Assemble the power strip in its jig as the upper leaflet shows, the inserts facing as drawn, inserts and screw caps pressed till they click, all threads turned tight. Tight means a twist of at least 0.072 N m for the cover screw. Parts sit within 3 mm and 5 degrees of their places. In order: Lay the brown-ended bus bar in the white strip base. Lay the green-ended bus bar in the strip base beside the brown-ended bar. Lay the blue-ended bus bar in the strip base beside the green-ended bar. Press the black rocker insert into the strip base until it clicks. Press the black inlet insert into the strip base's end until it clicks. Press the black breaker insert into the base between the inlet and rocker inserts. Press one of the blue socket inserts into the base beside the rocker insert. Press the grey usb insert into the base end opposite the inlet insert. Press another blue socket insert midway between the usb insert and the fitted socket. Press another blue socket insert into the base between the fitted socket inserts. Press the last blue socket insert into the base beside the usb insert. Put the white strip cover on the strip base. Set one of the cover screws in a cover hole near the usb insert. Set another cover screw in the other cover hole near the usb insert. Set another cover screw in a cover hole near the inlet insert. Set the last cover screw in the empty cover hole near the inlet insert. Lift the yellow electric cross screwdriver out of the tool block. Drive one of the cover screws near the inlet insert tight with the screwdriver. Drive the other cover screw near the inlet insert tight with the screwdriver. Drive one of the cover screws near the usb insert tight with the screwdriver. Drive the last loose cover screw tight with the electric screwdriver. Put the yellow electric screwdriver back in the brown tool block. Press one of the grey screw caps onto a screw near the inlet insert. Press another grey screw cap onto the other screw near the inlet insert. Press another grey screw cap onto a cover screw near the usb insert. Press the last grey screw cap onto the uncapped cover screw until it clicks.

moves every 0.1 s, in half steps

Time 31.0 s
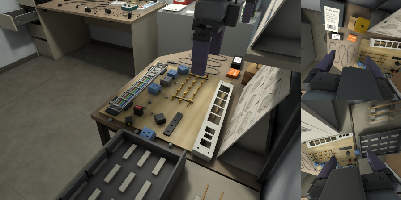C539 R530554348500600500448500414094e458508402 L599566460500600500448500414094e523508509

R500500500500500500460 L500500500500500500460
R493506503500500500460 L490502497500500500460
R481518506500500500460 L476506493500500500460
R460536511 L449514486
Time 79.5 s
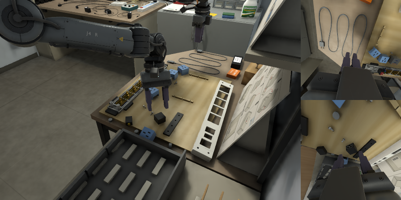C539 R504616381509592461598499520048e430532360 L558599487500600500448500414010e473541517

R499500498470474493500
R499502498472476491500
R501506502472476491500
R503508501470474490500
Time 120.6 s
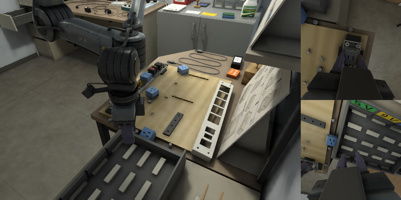C539 R484604340500600500498500400031e429545400 L467623404482594470414500551039e490545506

L501508502
L501504502
L501502502
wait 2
L501502502500500500510
L501502502500500500508
hold
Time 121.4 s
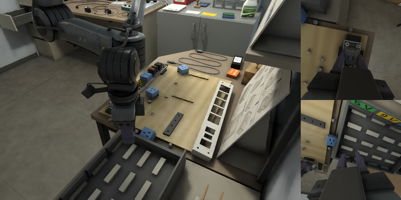C539 R483604340500600500498500400031e429545399 L467623404483594470414500551039e490545506

hold
hold
hold
L499496498500500500509
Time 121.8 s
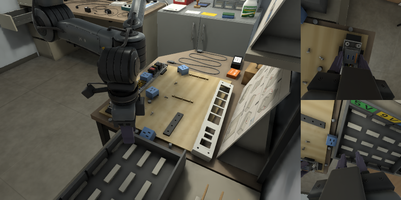C539 R484604340500600500498500400031e429545399 L467624404483594470414500551047e490545506

L499488498
L500476500
L501464502
L512458504503504498500
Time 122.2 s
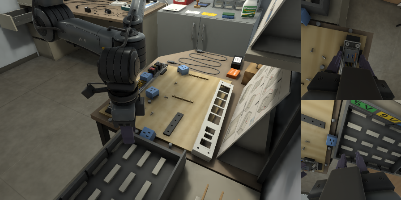C539 R483604340500600500498500400031e429545399 L467618404483594470414500551056e490545507

L530460510509508495500
L554470516515512491500
L577484524523518484500
L591498527525522480500
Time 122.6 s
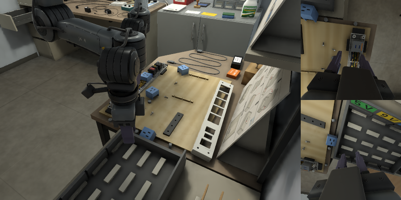C539 R483604340500600500498500400031e429545399 L479612408488598482420500559056e492545506

L594510528525520480500
L578518525520516483500
L554520516514512489500
L532522511509508492500
